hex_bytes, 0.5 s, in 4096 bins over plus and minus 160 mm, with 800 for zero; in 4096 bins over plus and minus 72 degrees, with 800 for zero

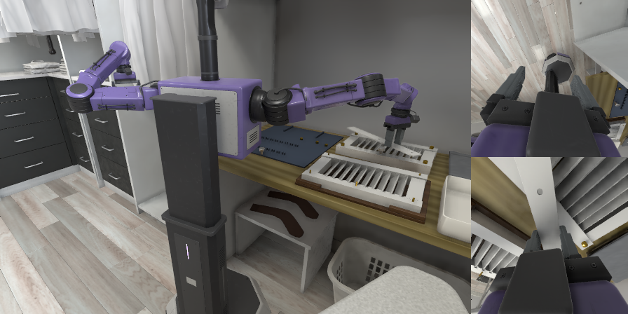R 678 416 1065, 0 100 0, 96 0 28, 40. L -522 238 1273, 0 100 0, 92 0 39, 94. Base. Camera 528, -1 40 92, 100 2 0

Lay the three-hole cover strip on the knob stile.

56150082880480C71AACE800800800800800800000800800800
